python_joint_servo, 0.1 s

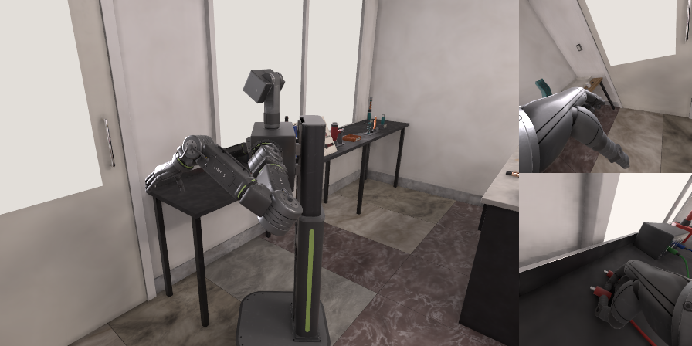R joints 22 65 -31 40 35 -42 107, 400 -785 -1, 41 -14 -90, -31 -95 0, 2, tips 15 29 89, 15 49 91, 5 38 52, -9 36 47, -18 35 43. L joints 129 107 -96 134 91 -73 42, 379 350 351, 17 -30 -94, -98 -12 -14, 81, tips 13 10 103, 18 -89 104, 3 -90 105, -11 -90 102, -24 -88 86. Torso joints 689. Base. Camera 42 1290 743, 4 -94 -34, -100 -4 -1
right.servo_j([0.385, 1.132, -0.536, 0.699, 0.613, -0.725, 1.874])
right.gripper.move(0.002)
right.move_thumb(0.015, 0.029, 0.089)
right.move_index(0.015, 0.049, 0.091)
right.move_middle(0.005, 0.038, 0.052)
right.move_ring(-0.009, 0.036, 0.047)
right.move_little(-0.018, 0.035, 0.043)
left.servo_j([2.249, 1.860, -1.681, 2.338, 1.581, -1.276, 0.737])
left.gripper.move(0.081)
left.move_thumb(0.013, 0.010, 0.103)
left.move_index(0.018, -0.089, 0.104)
left.move_middle(0.003, -0.090, 0.105)
left.move_ring(-0.011, -0.090, 0.102)
left.move_little(-0.024, -0.088, 0.086)
torso.move(0.689)
base.move(0.000, 0.000, 0.000)

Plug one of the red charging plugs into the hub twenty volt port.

right.servo_j([0.381, 1.137, -0.534, 0.706, 0.614, -0.728, 1.877])
right.gripper.move(0.000)
right.move_thumb(0.018, 0.047, 0.078)
right.move_index(0.019, 0.032, 0.079)
right.move_ring(-0.009, 0.035, 0.047)
left.servo_j([2.249, 1.859, -1.681, 2.338, 1.581, -1.277, 0.738])
